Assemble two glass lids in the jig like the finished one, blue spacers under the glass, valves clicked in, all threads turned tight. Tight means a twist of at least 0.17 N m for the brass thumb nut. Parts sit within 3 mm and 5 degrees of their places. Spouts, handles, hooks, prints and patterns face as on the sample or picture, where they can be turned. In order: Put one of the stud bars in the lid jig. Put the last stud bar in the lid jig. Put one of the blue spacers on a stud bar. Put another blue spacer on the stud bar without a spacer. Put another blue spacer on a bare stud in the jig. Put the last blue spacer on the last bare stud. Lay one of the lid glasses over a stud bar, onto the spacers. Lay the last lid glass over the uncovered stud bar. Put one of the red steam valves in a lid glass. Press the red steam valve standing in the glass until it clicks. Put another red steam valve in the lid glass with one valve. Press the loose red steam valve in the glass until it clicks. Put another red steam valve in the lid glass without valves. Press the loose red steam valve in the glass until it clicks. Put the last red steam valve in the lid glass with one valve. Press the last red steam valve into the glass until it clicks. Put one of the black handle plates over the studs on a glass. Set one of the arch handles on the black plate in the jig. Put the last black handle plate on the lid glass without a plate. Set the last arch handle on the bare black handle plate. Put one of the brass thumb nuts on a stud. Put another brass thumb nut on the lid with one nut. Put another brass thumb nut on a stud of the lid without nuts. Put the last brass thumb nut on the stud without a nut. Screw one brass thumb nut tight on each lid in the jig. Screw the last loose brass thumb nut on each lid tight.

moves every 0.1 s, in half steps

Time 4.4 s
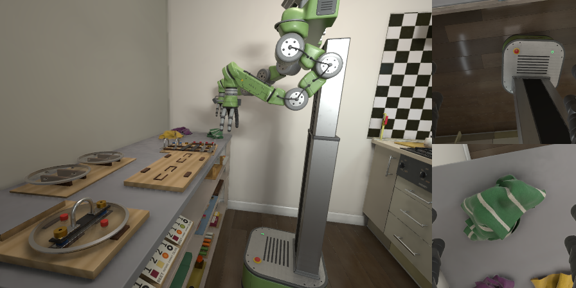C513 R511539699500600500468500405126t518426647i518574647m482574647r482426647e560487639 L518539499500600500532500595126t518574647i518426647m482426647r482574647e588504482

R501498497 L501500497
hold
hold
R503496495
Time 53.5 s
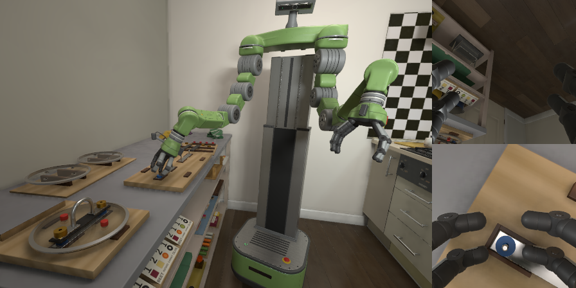C513 R443577444451585481467501594029t518477631i518523631m482525632r482477631e518524519 L608542401473594480560500420096t518556647i518444647m482444647r482556647e631525479

R500430536500512500500m500498499
R500450568501520497500
R498476596501530496500
R499492610501536496500
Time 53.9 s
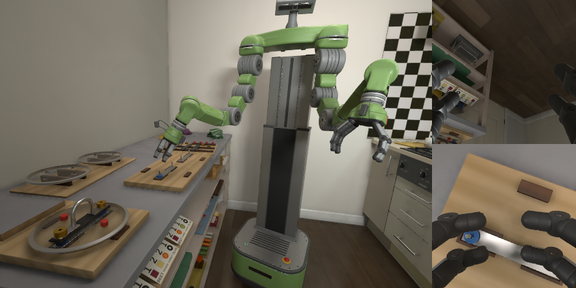C513 R443569457450586488480502598029t518477631i518523631m482523631r482477631e520528525 L608542401473594480560500420096t518556647i518444647m482444647r482556647e631525479

R498494613503536497500
R496496613503536497500e512524542
R496496613503536495500e510522541
R498496613501538496500e509516539
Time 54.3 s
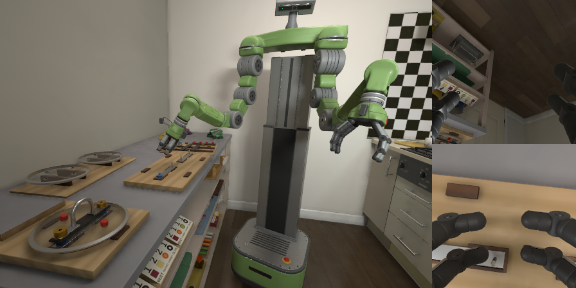C513 R442568483451587502508502600029t518477631i518523631m482523631r482477631e523533535 L608542401473594480560500420096t518556647i518444647m482444647r482556647e631525478

R498494613501538496500e509512539
R497496615501536496500e508510537
R497494615501536496500e507508533
R497496615501538496500e505506532
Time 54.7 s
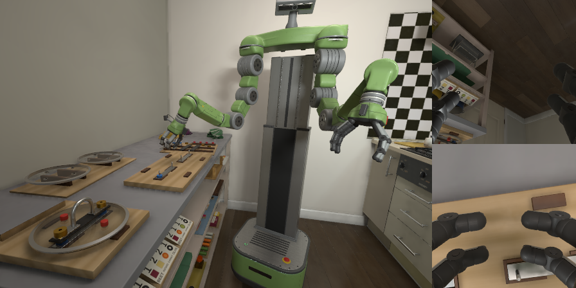C513 R442567507456589514534502594029t518477631i518523631m482523631r482477631e526535544 L608542401473594480560500420096t518556647i518444647m482444647r482556647e631525478

R498496613501536496500e504506530
R498496613501536496500e503504527
R497494615501536496500e500504525
R497494615501538496500
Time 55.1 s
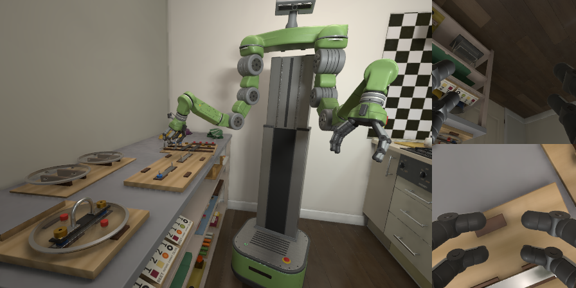C513 R441566531464590523557501582029t518477631i518523631m482523631r482477631e527537550 L608542401473594480560500420096t518556647i518444647m482444647r482556647e631525478

R496494613499538498500
R496496613499536498500
R497496615499536496500
R499494614499536496500
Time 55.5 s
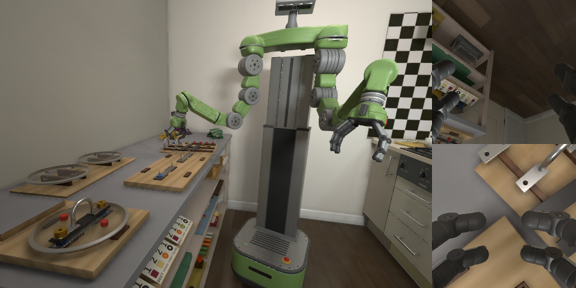C513 R440565555473592530576501564029t518477631i518523631m482523631r482477631e526537555 L608542401473594480560500420096t518556647i518444647m482444647r482556647e631525478

R499494614499536496500
R498494613499534498500
R496494613499534498500
R498496613497536499500
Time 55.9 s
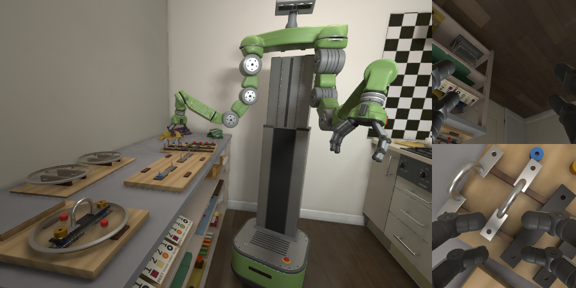C513 R440564579483593534590500543029t518477631i518523631m482523631r482477631e522535560 L608542401473594480560500420096t518556647i518444647m482444647r482556647e631525478

R498498613497536499500
R497506611497534499500
R498516606497534499500
R500538593497530499500
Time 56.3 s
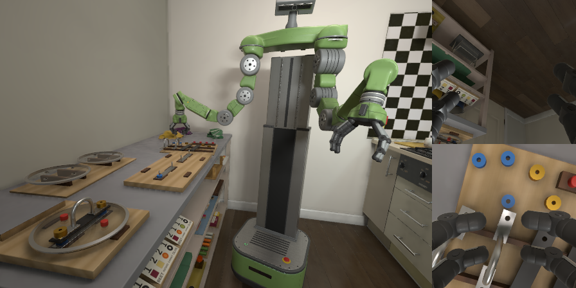C513 R439567602493594534598500519029t518477631i518523631m482523631r482477631e516533567 L608542401473594480560500420096t518556647i518444647m482444647r482556647e631525478

R500554574500522500500
R501550552500516500500
R501536534501510502500
R501518516501504502500
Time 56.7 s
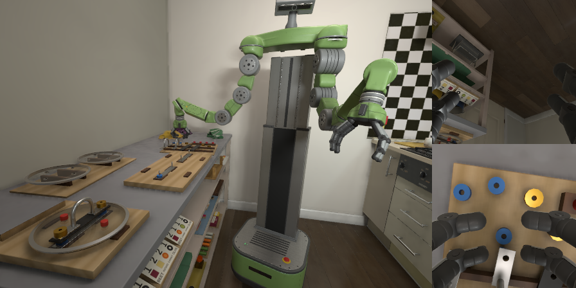C513 R439577612498594534600500508029t518477631i518523631m482523631r482477631e513533571 L608542401473594480560500420096t518556647i518444647m482444647r482556647e631525478

R502506506
hold
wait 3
R502500499
hold
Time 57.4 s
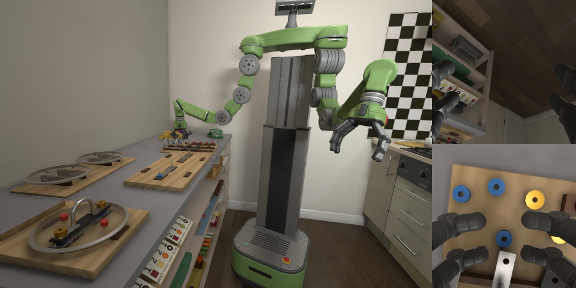C513 R439577612497594534600500508029t518477631i518523631m482523631r482477631e513533571 L608542401473594480560500420096t518556647i518444647m482444647r482556647e631525478

R502498499
hold
hold
R502518499
R502536499
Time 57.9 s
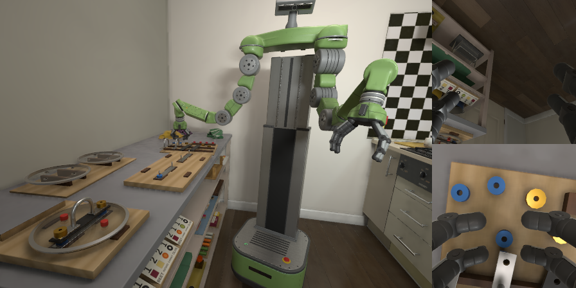C513 R439580612497594534600500508029t518477631i518523631m482523631r482477631e514534571 L608542401473594480560500420096t518556647i518444647m482444647r482556647e631525478

R503542501
R503538501498502501500
R503532501
R503520501
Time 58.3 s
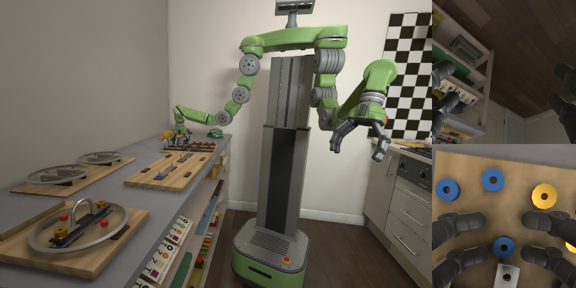C513 R439587612498594534600500507029t518477631i518523631m482523631r482477631e514535571 L608542401473594480560500420096t518556647i518444647m482444647r482556647e631525478

R503510501
hold
hold
Rt500502499i500497499m500497500r500503500
Rt500505499i500494499m500495500r500505500
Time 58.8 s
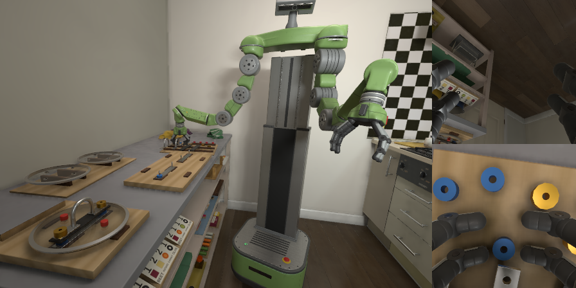C513 R439588612497594534600500507029t518478631i518523631m482523630r482477630e514535571 L608542401473594480560500420096t518556647i518444647m482444647r482556647e631525478

Rt500504500
Rt500503500i500495500m500496500r500505500
Rt500502501i500495501m500496501r500504501
Rt500502500i500495500m500496500r500504500
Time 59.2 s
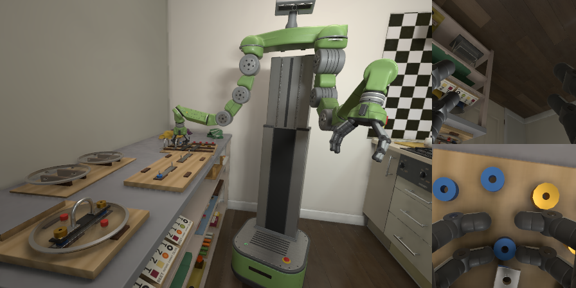C513 R439588612497594534600500507018t518482631i518516631m482517630r482483630e514535571 L608542401473594480560500420096t518556647i518444647m482444647r482556647e631525478

Rt500503500i500495500m500496501r500504501
Rt500504500i500495500m500500501r500500501
Rt500504500i500495500
Rt500504500i500495500
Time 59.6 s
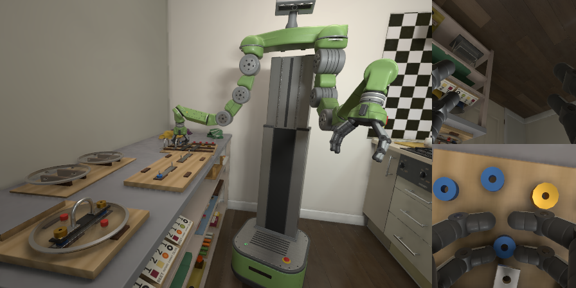C513 R439588612497594534600500507008t518486631i518510631m482516631r482484631e514535571 L608542401473594480560500420096t518556647i518444647m482444647r482556647e631525478

Rt500504500i500495500
Rt500504500i500495500
Rt500504500
Rt500504500
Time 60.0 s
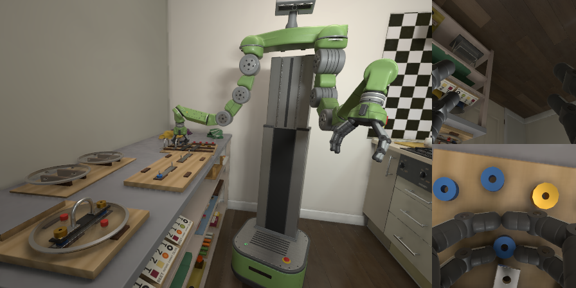C513 R439588612497594533600500507000t518491631i518505631m482516631r482484631e514535571 L608542401473594480560500420096t518556647i518444647m482444647r482556647e631525478

Rt500504500
Rt500504500
Rt500500498i500496497m500497498r500503498
Rt500500498i500495497m500496498r500504498
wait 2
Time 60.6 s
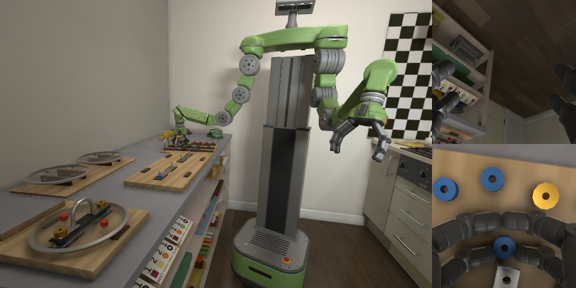C513 R439588612497594534600500507000t518492631i518504631m482516630r482484630e514535571 L608542401473594480560500420096t518556647i518444647m482444647r482556647e631525478

R502484499
R502464499
R502438493
R509424482
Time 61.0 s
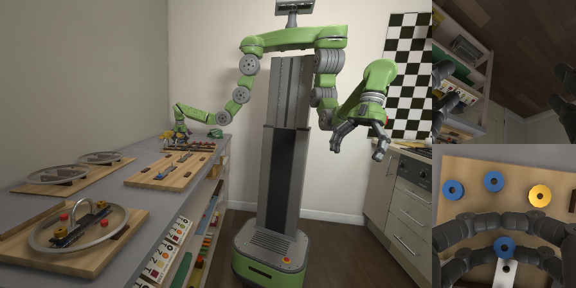C513 R439581611497594534600500507000t518492631i518504630m482516630r482484630e514534571 L608542401473594480560500420096t518556647i518444647m482444647r482556647e631525478

R515416463500504500500
R523420442500506500500
R528440421499508498500
R531464409499510498500
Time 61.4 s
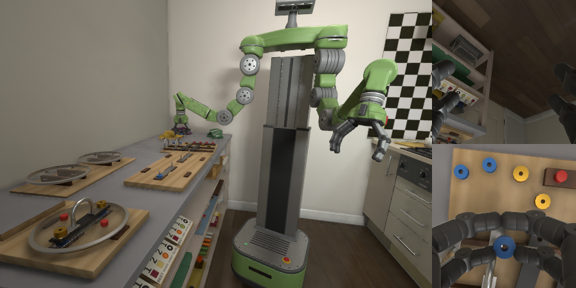C513 R443566600498594534600501504000t518492631i518504630m482516630r482484630e516533567 L608542401473594479560500420096t518556647i518444647m482444647r482556647e631525478

R533484402499512498500
R534500400499512498500t500501499i500497499
R536508399499510498500e530490471 Le500502500
R536512399499510498500
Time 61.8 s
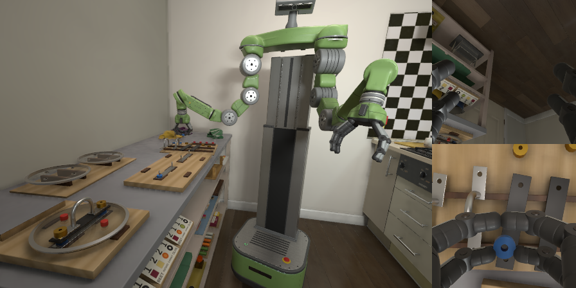C513 R450565579501594534600500496000t518491631i518504631m482516630r482484630e522532561 L608542401473594480560500420096t518556647i518444647m482444647r482556647e631525478

R536514399499510498500i500498498
R536514399497512499500
R534512400498512501500
R534512402498510501500
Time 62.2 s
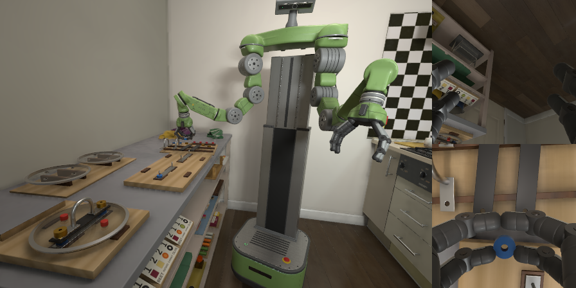C513 R457567557504594534599500488000t518491630i518504630m482516630r482484630e526529556 L608542401473594480560500420096t518556647i518444647m482444647r482556647e631525478

R533514409499508498500
R529514418499508498500
R522518440497506499500
R513522464498504501500
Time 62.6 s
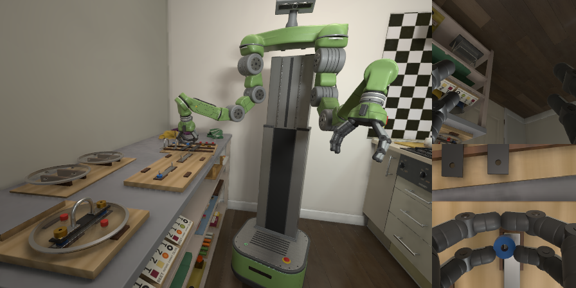C513 R463570541506594535599500483000t518491630i518504630m482516630r482484630e528526552 L608542401473594480560500420096t518556647i518444647m482444647r482556647e631525478

R506516485
hold
R501498502
hold
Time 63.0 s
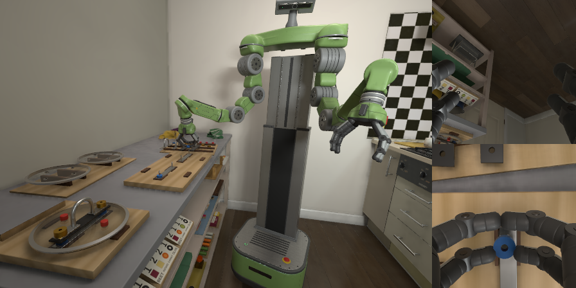C513 R464573538506594534598500482000t518491630i518504630m482516630r482484630e528527552 L608542401473594480560500420096t518556647i518444647m482444647r482556647e631525478

hold
hold
R504508501
R508518497502500499500
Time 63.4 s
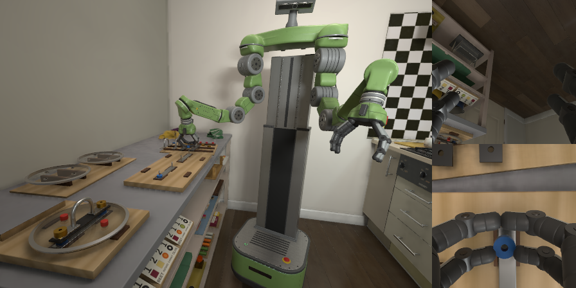C513 R464574538506594534598500482000t518491630i518504630m482516630r482484630e528528552 L608542401473594480560500420096t518556647i518444647m482444647r482556647e631525478

R506518498
R504512499e502500499
R501508502e500496500
R501508502e500498500
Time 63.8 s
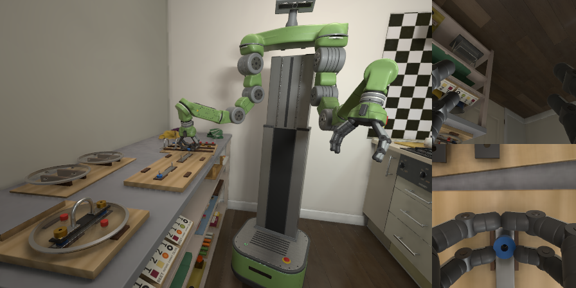C513 R465577538506594535598500482000t518491630i518504630m482516630r482484630e528528552 L608542401473594480560500420096t518556647i518444647m482444647r482556647e631525478

R501506502e500500500
R503504501e500496500 Le499502498
hold
hold
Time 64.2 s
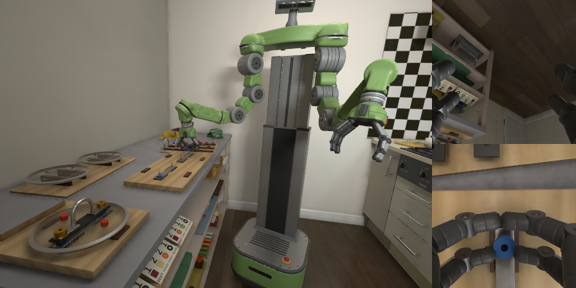C513 R465578538506594535598500482000t518491630i518504630m482516630r482484630e528528552 L608542401473594480560500420096t518556647i518444647m482444647r482556647e631525478

hold
hold
hold
hold
R501500504
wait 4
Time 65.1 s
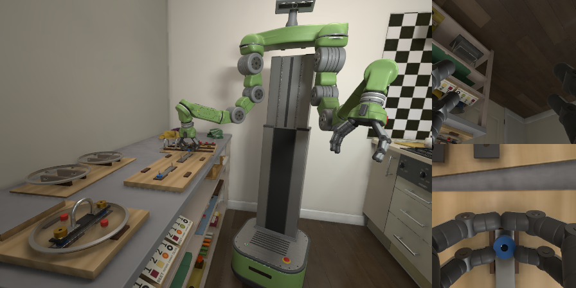C513 R465578538506594535598500482000t518491630i518504630m482516630r482484630e529528552 L608542401473594480560500420096t518556647i518444647m482444647r482556647e631525478

R501506502
R501512502
R500514500
R500514500
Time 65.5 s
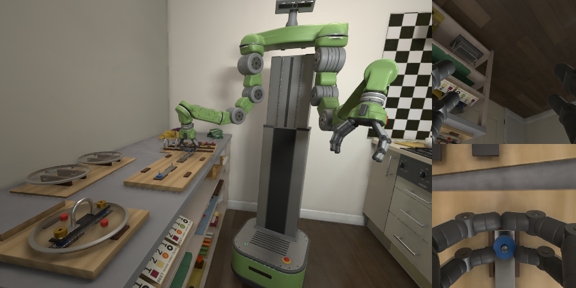C513 R465580538506594535598500482000t518491630i518504630m482516630r482484630e529529552 L608542401473594480560500420096t518556647i518444647m482444647r482556647e631525478

R501514502
R503514501
R503508501t500497500i500503500m500499499r500501499
R501502502t500490502i500512501m500503500r500497500
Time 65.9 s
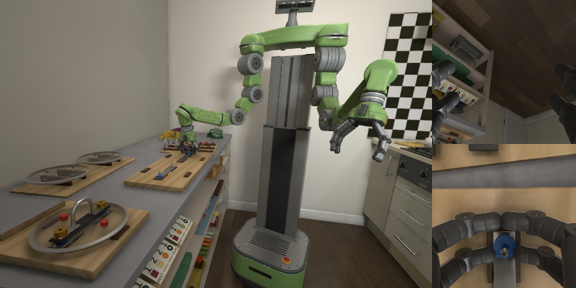C513 R465583538506594535598500482000t518491630i518505630m482516630r482484630e529530552 L608542401473594480560500420096t518556647i518444647m482444647r482556647e631525478

Rt500487501i500517500m500506500r500493500
Rt500489500i500515500m500506500
hold
Rm500502500
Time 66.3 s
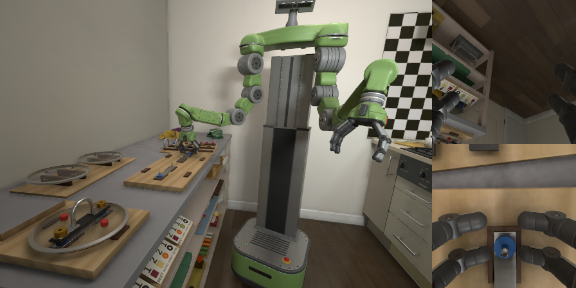C513 R465583538506594535598500482026t518478631i518520630m482521630r482478630e529530552 L608542401473594480560500420096t518556647i518444647m482444647r482556647e631525478

Ri500502500
hold
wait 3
R501482502
R501464502
